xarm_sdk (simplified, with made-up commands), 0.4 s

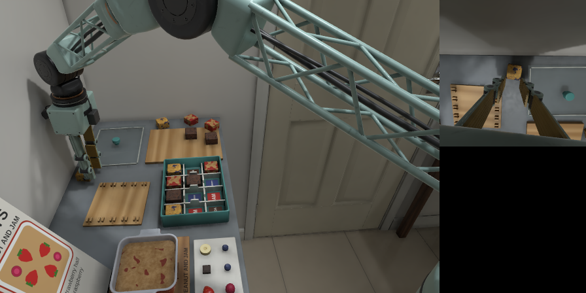R 870 -595 45, 0 0 -100, -13 -99 0, 42. Camera 534 184 677, -7 -80 -59, -100 9 0
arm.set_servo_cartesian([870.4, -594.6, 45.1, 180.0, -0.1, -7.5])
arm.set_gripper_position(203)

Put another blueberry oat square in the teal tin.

arm.set_servo_cartesian([869.4, -594.0, 70.4, 179.9, -0.1, -7.4])
arm.set_gripper_position(193)
